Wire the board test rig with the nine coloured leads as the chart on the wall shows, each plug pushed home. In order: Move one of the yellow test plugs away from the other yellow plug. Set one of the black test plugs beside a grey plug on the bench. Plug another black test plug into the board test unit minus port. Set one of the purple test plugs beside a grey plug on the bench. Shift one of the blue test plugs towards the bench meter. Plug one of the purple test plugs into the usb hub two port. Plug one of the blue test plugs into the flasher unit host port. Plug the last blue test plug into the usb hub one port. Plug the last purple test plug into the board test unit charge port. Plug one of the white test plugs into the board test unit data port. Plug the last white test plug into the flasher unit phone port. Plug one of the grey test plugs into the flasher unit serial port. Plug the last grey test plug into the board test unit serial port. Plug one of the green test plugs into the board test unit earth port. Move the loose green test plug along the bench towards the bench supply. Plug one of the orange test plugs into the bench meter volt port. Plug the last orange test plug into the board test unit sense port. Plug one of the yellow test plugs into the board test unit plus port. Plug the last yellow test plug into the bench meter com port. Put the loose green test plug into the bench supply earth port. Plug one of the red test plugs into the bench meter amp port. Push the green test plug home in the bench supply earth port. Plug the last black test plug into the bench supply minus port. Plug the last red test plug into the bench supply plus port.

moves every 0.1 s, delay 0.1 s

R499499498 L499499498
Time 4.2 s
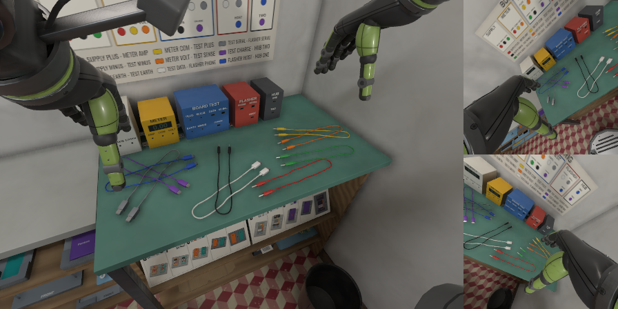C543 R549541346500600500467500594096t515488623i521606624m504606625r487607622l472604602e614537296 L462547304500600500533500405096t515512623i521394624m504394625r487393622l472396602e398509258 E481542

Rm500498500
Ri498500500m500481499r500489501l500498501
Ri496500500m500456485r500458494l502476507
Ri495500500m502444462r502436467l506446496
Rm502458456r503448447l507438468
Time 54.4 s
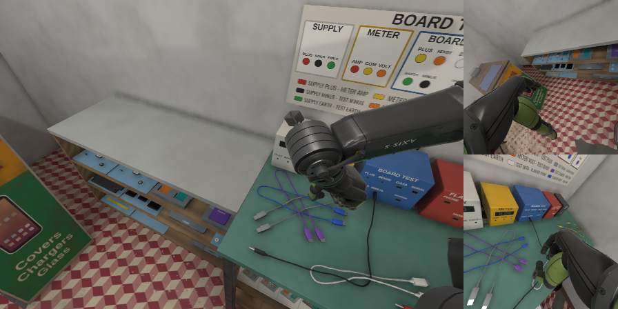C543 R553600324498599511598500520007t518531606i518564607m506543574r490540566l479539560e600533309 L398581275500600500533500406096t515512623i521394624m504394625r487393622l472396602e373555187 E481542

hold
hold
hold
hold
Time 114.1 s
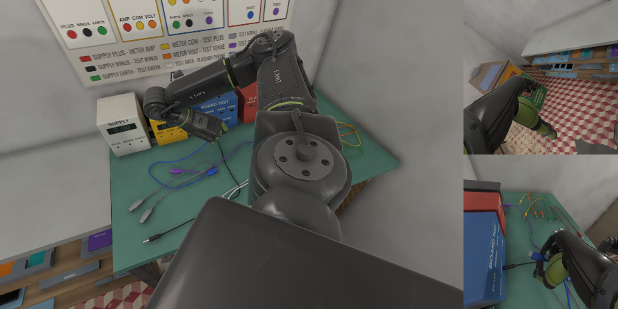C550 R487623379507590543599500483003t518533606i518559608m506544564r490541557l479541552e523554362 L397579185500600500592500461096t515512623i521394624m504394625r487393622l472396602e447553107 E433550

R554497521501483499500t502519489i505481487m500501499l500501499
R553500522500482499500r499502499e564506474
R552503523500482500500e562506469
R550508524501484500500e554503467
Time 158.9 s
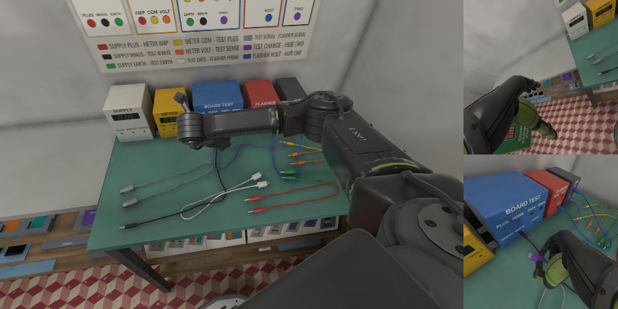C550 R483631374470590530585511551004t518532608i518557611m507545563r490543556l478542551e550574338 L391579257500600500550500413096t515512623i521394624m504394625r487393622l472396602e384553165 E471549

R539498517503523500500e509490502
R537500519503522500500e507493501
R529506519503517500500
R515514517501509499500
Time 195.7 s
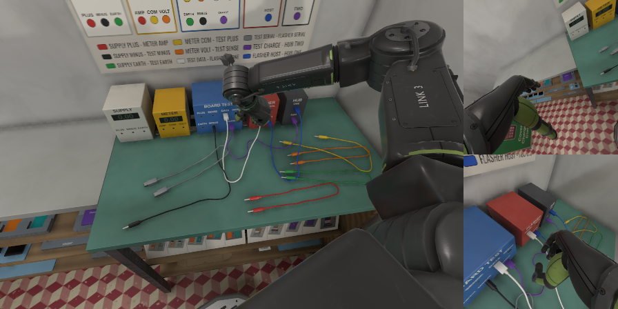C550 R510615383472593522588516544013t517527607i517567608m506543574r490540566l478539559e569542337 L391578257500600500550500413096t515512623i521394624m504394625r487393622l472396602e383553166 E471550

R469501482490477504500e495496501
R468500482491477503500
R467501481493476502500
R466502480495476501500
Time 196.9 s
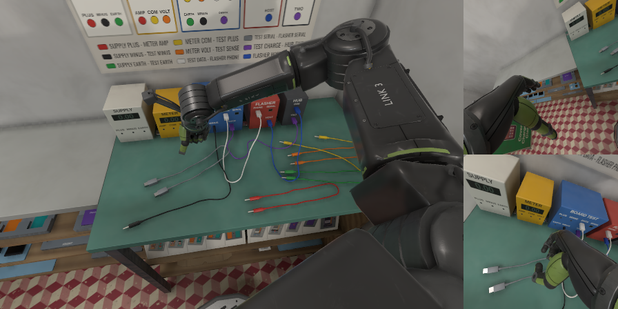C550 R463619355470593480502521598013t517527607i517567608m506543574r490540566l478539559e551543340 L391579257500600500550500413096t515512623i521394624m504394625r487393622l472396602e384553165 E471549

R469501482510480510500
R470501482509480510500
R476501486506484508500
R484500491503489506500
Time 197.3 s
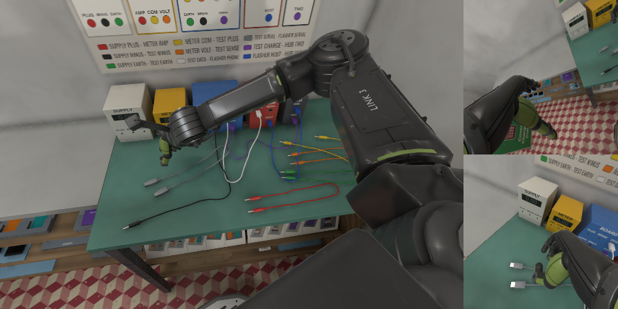C550 R448620347463591484469505595013t517527607i517567608m506543574r490540566l478539559e546547341 L391579257500600500550500413096t515512623i521394624m504394625r487393622l472396602e384553165 E471549

R493499496501494503500
R499499498
R501499500500500501500
hold
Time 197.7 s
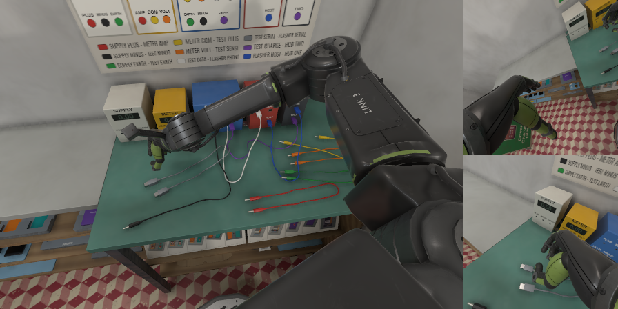C550 R443620344461590482458500591013t517527607i517567608m506543574r490540566l478539559e545549341 L391579257500600500550500413096t515512623i521394624m504394625r487393622l472396602e384553165 E471549

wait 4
R502499500
hold
hold
hold
Rt501499501i500501502
Rt501494509i498508511
Rt500480517i497523517
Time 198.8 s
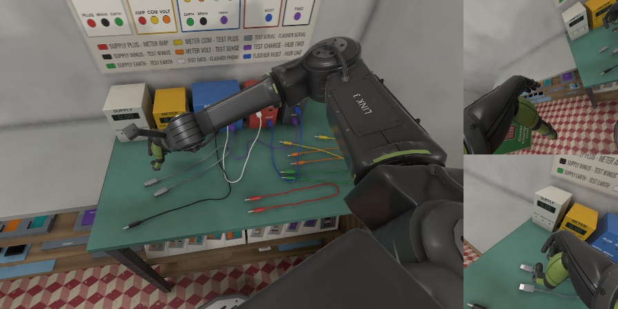C550 R443620344460590482459500591014t517527607i517568608m506543574r490540566l478539559e545549341 L391579257500600500550500413096t515512623i521394624m504394625r487393622l472396602e384553165 E471549

Rt499469516i498531514
Rt498469507i500525505
Rt498479500i501514499
Ri501506498
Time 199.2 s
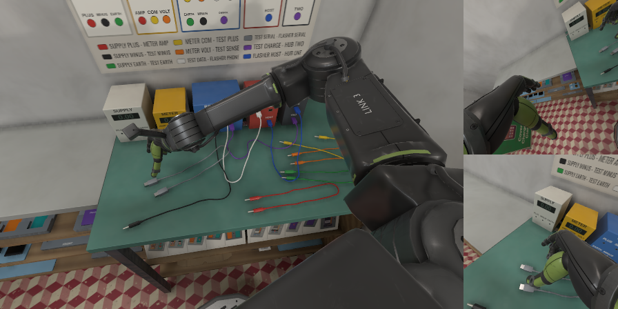C550 R443620344460590482459500591059t517498625i514600625m506543574r490540566l478539559e545549341 L391579257500600500550500413096t515512623i521394624m504394625r487393622l472396602e384553165 E471549

Rt499496499
hold
hold
R504520501t500512502i500492501
R507538502t500517502i500488501
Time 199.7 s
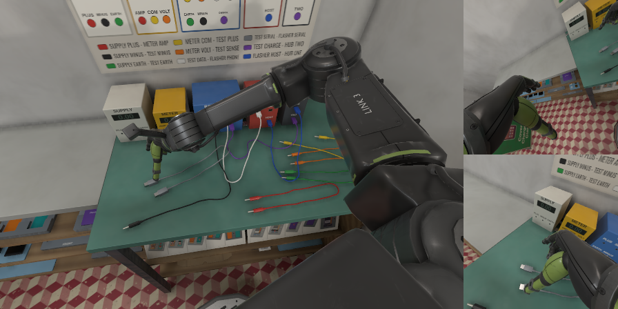C550 R443620344460590482459500591070t515488623i515603625m506543574r490540566l478539559e545549341 L391579257500600500550500413096t515512623i521394624m504394625r487393622l472396602e384553165 E471549

R506528501t500515501
R503508500t500510500
Rt500509500i500494499
Rt500512500i500490500
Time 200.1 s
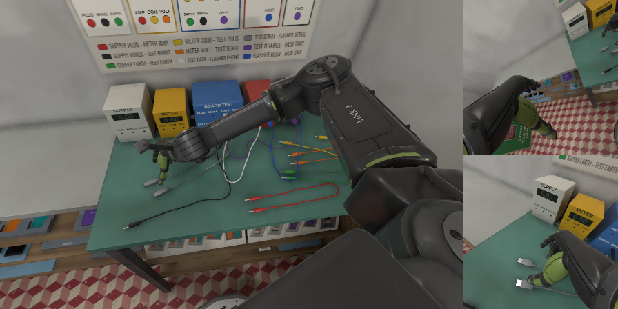C550 R445631345460590481458500591047t515505625i515590626m506543574r490540566l478539559e545557340 L391579257500600500550500413096t515512623i521394624m504394625r487393622l472396602e384553165 E471549

Rt500510500i500490500
Rt500509500i500489500
Rt500508500i500489500
Rt500508500i500488500
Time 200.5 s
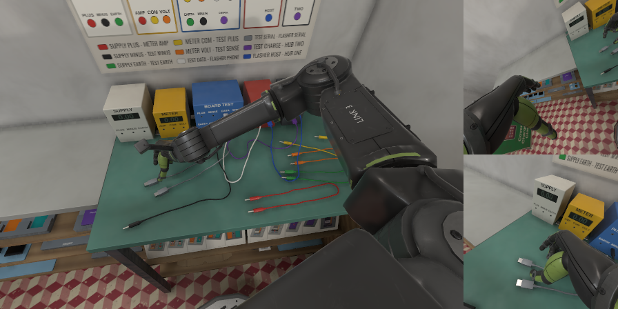C550 R445631345460590482459500591030t515517625i515579626m506543574r490540566l478539559e545557341 L391579257500600500550500413096t515512623i521394624m504394625r487393622l472396602e384553165 E471550

Rt500501499i500496499
Rt501513497i501486497m500500498r500500499l501500499
Rt500503500i500498500m500500501r500500501l501500500
R497504498500499500500t501510498i501489498m500500499r500500499e494499500
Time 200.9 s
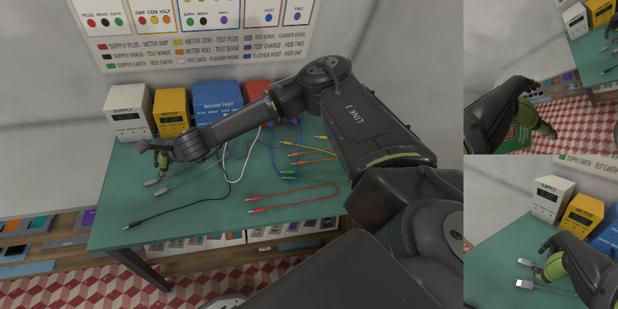C550 R445631345460590482459500591017t515524624i516568625m506543574r490540566l479539559e545557341 L391579257500600500550500413096t515512623i521394624m504394625r487393622l472396602e384553165 E471549

R493512495500497500500t499497501i499504501m500500501r500500501l500500501
R492516494500496500500
R493516495500497500500t499496501m500500501
R496513497501498500500
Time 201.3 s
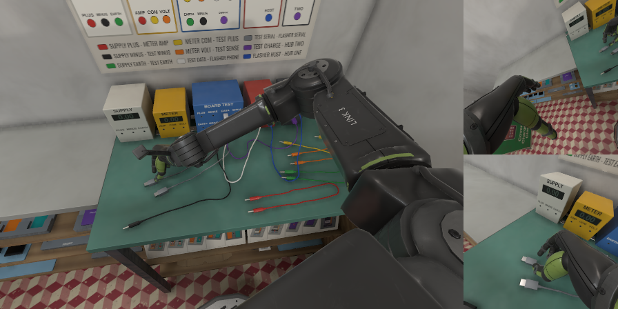C550 R442635343461590480455500589011t515528624i516565625m506543574r490540566l479539559e542559340 L391579257500600500550500413096t515512623i521394624m504394625r487393622l472396602e384553165 E471550

R499509498
R500507498
R500505499
R501504499
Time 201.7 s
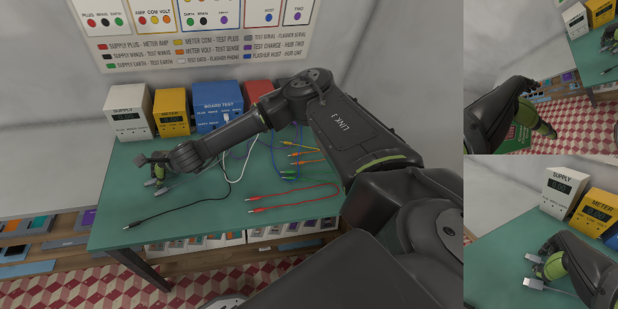C550 R440640342461590480453500589014t515527624i515567625m506543574r490540566l479539560e540563340 L391579257500600500550500413096t515512623i521394624m504394625r487393622l472396602e384553165 E471550

hold
hold
Rt500504500i500496500
R501504499500500500500
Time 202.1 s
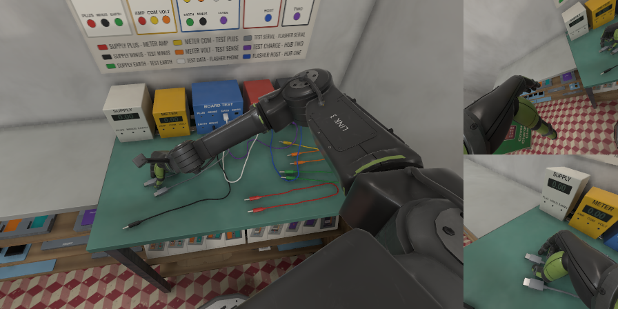C550 R440640343461590480453500589014t515526624i515567625m506543574r490540566l479539560e539563340 L391579257500600500550500413096t515512623i521394624m504394625r487393622l472396602e383553166 E471550

Ri500495500
Rt499505500i500495500
Ri500495500
Rt499502500i500495500
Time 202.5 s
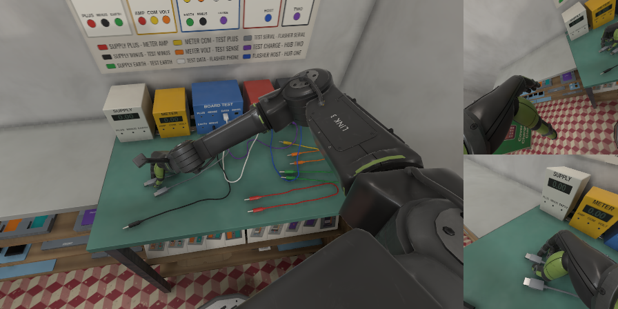C550 R440640343461590479453500588009t516528625i515561625m506543574r490540566l479539560e539563340 L391578257500600500550500413096t515512623i521394624m504394625r487393622l472396602e383553166 E471550

Rt499500500i500495500
Ri500495500
Rt500505499i501496499
Rt501521494i503483493m500500498r500501498l500500498
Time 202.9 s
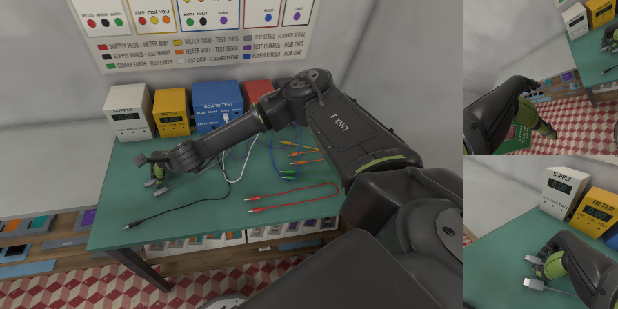C550 R440640343461590480453500588007t516528625i516557626m506543574r490540566l479539560e539563340 L391579257500600500550500413096t515512623i521394624m504394625r487393622l472396602e383553166 E471549

Rt503535486i506471484m500500497r500500497
Rt504541481i507467480m500500497l501500497
R501502500m500500497r500500497l501501497
R501497500m500500497r500500497
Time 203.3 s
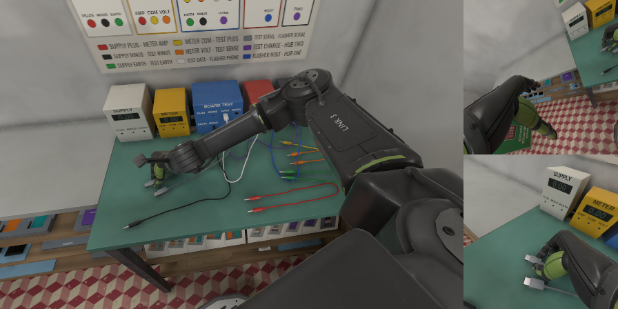C550 R440640343461590479453500588004t516530624i516554625m506543571r490540564l479539557e539563340 L391578257500600500550500413096t515512623i521394624m504394625r487393622l472396602e383553166 E471550

R508488503500503499500i507467479m500500497r500500497l500500498
R522473508499511498500t504534485i506471483m500500497r500500497l500500498
R534464512496518495500t503526490i504478489m500500497l500500498
R537466513492520491500t502523492i503481491m500500497r500501497l500501498
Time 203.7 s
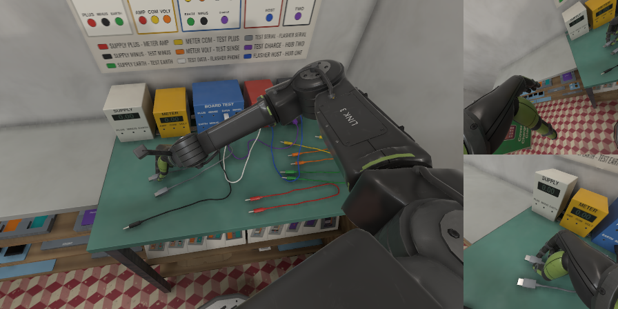C550 R447633345462591483464503593004t515531624i516555625m506544568r490540560l479540554e543559340 L391579257500600500550500413096t515512623i521394624m504394625r487393622l472396602e384553165 E471549

R536472514490520489500t503526490i504477489m500500497l500501498e511466500
R534478514488521489500t504530488i504473486m500500497r500501498l500501498e508472499 Le499500500
R534482514488522490500t507533486i503469483m500501498r499501498
R536486513488522492500t509536484i506466480m500501498l500501499
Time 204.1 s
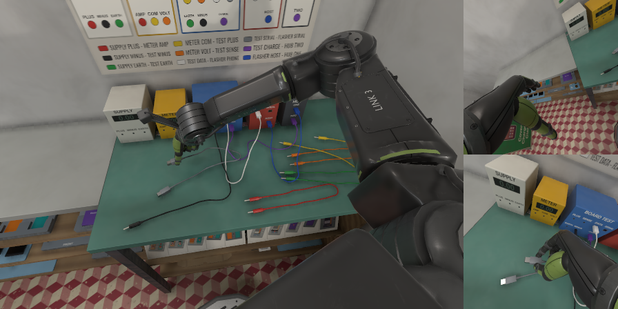C550 R462623352470593479496520598003t513531624i517555625m506544564r490541557l478541552e549546341 L391579257500600500550500413096t515512623i521394624m504394625r487393622l472396602e384553165 E471549

R536484514489523494500t509538482i508465479r499501499
R538486514491525496500i508465479r500502499
R539487514495526498500
R539488513499526499500
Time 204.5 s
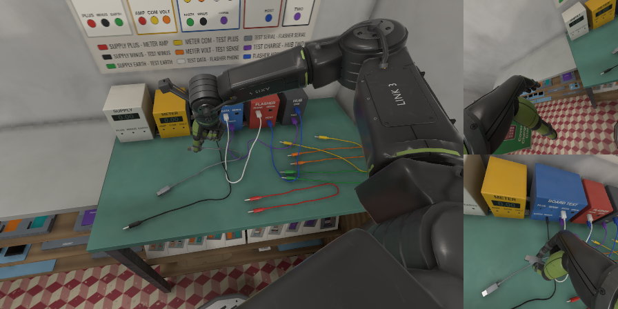C550 R477616358468592477533533588004t515532624i516556625m506545563r490543556l478542551e557542339 L391579257500600500550500413096t515512623i521394624m504394625r487393622l472396602e384553165 E471550

R539490513502526500500
R538492513505525499500e520494494
R537495512508524498500
R536497512510524497500
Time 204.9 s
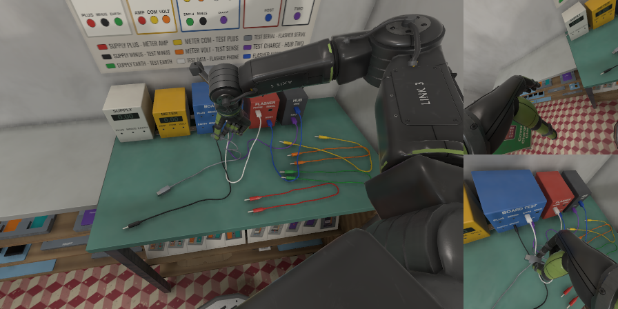C550 R494612365463593496565529570004t516532624i516556625m506545563r490543556l478542551e567540337 L391578257500600500550500413096t515512623i521394624m504394625r487393622l472396602e383553165 E471549

R536499513512523496500
R535500513513523494500
R536501513512522493500
R538502516511522492500
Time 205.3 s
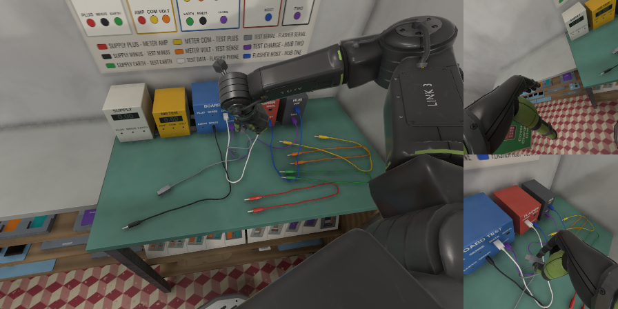C550 R510612372473593524587513547004t516532624i516556625m506545563r490543556l478542551e571540336 L391578257500600500550500413096t515512623i521394624m504394625r487393622l472396602e383553166 E471550

R542504520510521492500t505534484i507468482e502502500
R546507525508516494500t505537482i508465479e507504498
R544511528505512496500t505534484i507468482
R534514528502508497500t504531487i506471485
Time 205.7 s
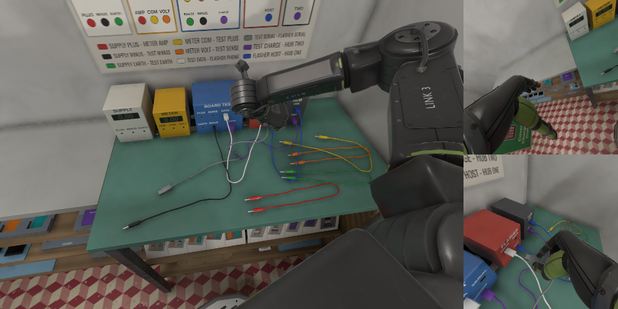C550 R529615383492590542598499521004t516532624i516556625m506545563r490543556l478542551e573542335 L391578257500600500550500413096t515512623i521394624m504394625r487393622l472396602e383553166 E471549

R520514525501504498500t505534485i507468482
R507511517t505537482i508465479
R500506509t504537482
Rt503536483i508466480
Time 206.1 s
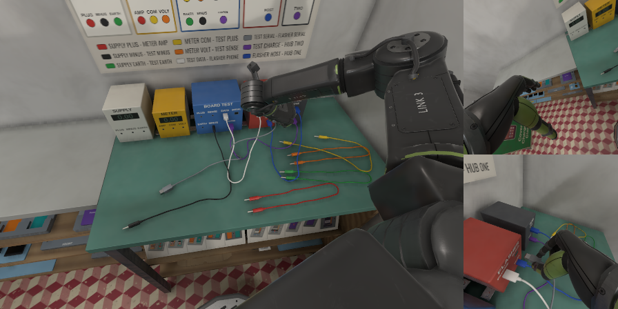C550 R536621393496590543599497516004t518532624i516556625m506545563r490543556l478542551e573545335 L391578257500600500550500413096t515512623i521394624m504394625r487393622l472396602e383553165 E471549

R500499499t502528488i506473486m500501499l500500499
Rt501520493i504480491r500501499l500501499
Rt500518494i503483493
hold
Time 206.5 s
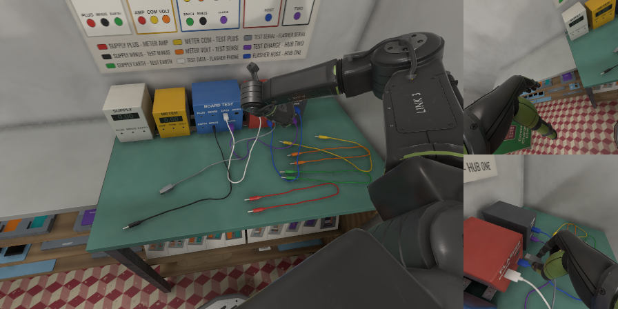C550 R536621393496590543599497516005t518531624i516556625m506546562r490544555l478542550e573546336 L391578257500600500550500413096t515512623i521394624m504394625r487393622l472396602e383553166 E471550

R500499500m500499500r500499500l500499501
R499499499
hold
hold
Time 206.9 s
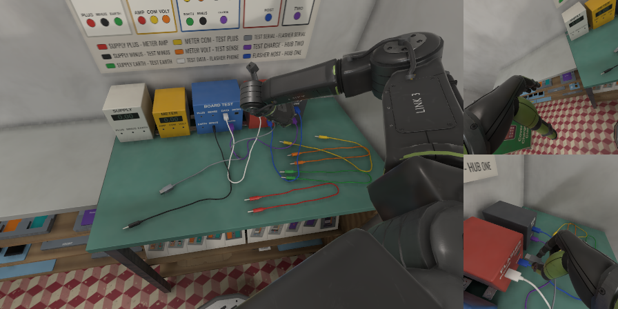C550 R536621393496590543599497516005t517531624i516556625m506545562r490543555l478542551e572546336 L391578257500600500550500413096t515512623i521394624m504394625r487393622l472396602e383553165 E471549

hold
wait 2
R501499504501497498500
R502498507501495496500t499518494m500500501l501500500
R502499507501496497500e501505500
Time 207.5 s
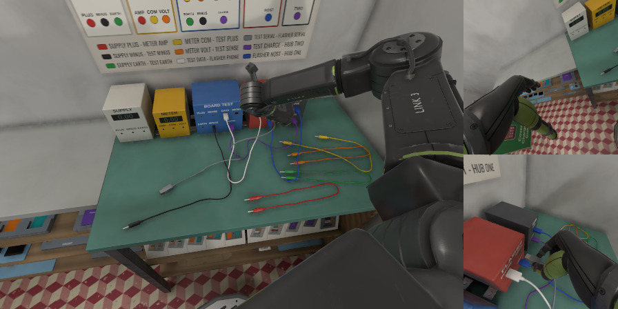C550 R536621395497590544598494519005t517531624i516556625m506545562r490543555l477542551e572546336 L391578257500600500550500413096t515512623i521394624m504394625r487393622l472396602e383553165 E471550

R501499506e502508500
R501499503
hold
hold
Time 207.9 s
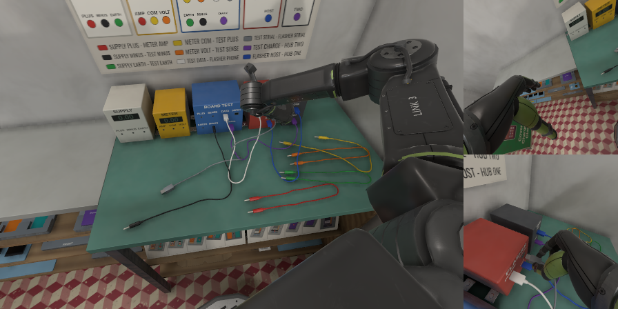C550 R536622397497590544597493521005t516531624i516556625m506545563r490543555l478542551e572548336 L391579257500600500550500413096t515512623i521394624m504394625r487393622l472396602e383553165 E471549

hold
R500499500500502501500
R500499502500504502500
R500499504500504502500
R500499504
